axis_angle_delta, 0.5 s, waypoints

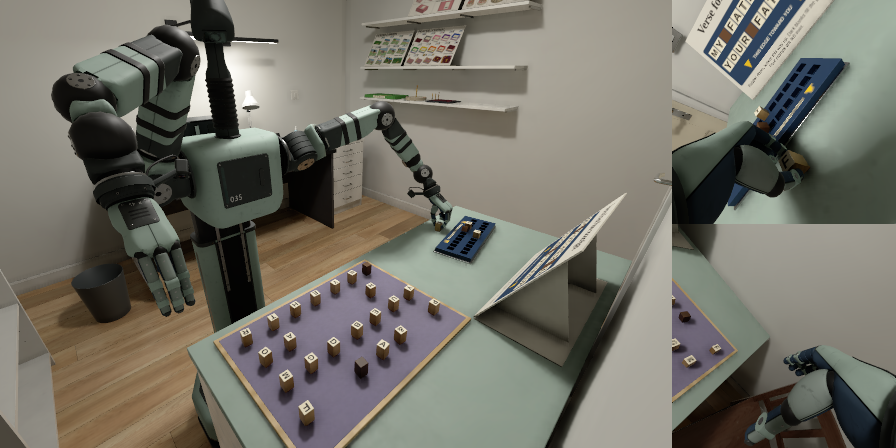R 482 -291 303, 0 0 -100, 100 0 0, 81, tips 13 -10 103, 18 89 104, 3 90 105, -11 90 102. L 360 638 25, -1 0 -100, -99 -13 1, 7, tips 13 -25 104, 13 -52 104, 5 -37 60, -8 -34 53. Base. Camera 885 -354 561, -67 59 -45, 67 74 -1

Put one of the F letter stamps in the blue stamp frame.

right position: 0.0 0.0 0.0; rotation: 0.64 -0.77 0.04 0.1
left position: 1.1 0.2 4.4; rotation: -0.02 0.00 1.00 0.2; gripper: 0.0; thumb: 0.2 -1.6 -0.5; index: 0.3 1.4 -0.5; middle: 0.0 0.0 -0.4; ring: 0.0 0.0 -0.3
base: 0.0 0.0 0.0
